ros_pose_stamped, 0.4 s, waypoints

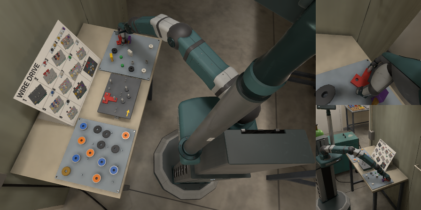R 656 494 875, -9 25 -96, 95 31 0, 44, tips 16 6 124, 15 86 125, 6 44 71. Base. Camera -196 330 1827, 39 -5 -92, -2 -100 5
pose: {position: {x: 0.6555, y: 0.4942, z: 0.8750}, orientation: {x: -0.583, y: -0.801, z: -0.078, w: 0.110}}
gripper: {position: 0.0438}
thumb: {thumb_x: 0.0156, thumb_y: 0.0059, thumb_z: 0.1243}
index: {index_x: 0.0146, index_y: 0.0858, index_z: 0.1250}
middle: {middle_x: 0.0062, middle_y: 0.0435, middle_z: 0.0708}
base: {forward: 0.0000, left: 0.0000, turn_left: 0.000}

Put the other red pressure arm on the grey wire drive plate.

pose: {position: {x: 0.6547, y: 0.4961, z: 0.8751}, orientation: {x: -0.432, y: -0.902, z: 0.000, w: -0.001}}
gripper: {position: 0.0289}
thumb: {thumb_x: 0.0152, thumb_y: 0.0087, thumb_z: 0.1243}
index: {index_x: 0.0148, index_y: 0.0831, index_z: 0.1251}
middle: {middle_x: 0.0062, middle_y: 0.0435, middle_z: 0.0707}
base: {forward: 0.0001, left: 0.0000, turn_left: 0.000}
